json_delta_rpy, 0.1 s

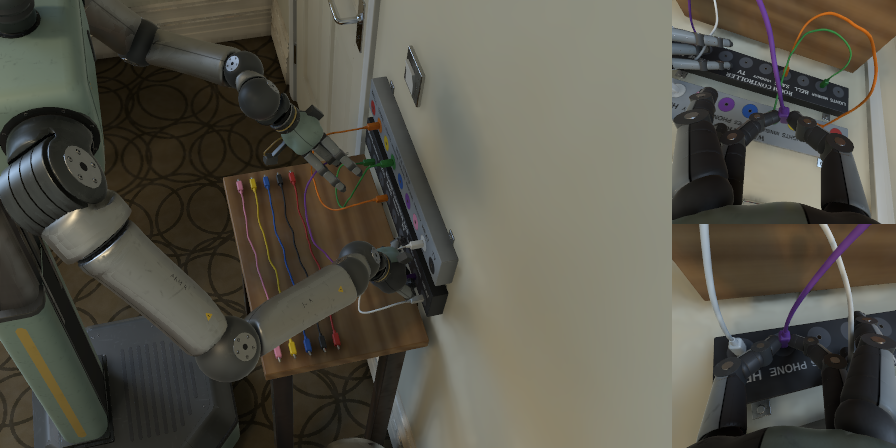R 656 -159 105, 56 23 -80, -15 97 17, 5, tips 0 -12 143, 23 77 145, 0 11 146, -23 77 145. L 550 67 261, 63 -6 -78, -12 98 -18, 6, tips 0 12 144, 23 -80 145, 0 -11 146, -23 -78 145. Base. Camera 241 -971 1551, 17 55 -82, 97 -24 4

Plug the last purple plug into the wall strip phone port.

{"right": {"position": {"x": -2.3, "y": -0.1, "z": 0.0}, "grip": 0.00}, "left": {"grip": 0.00}}
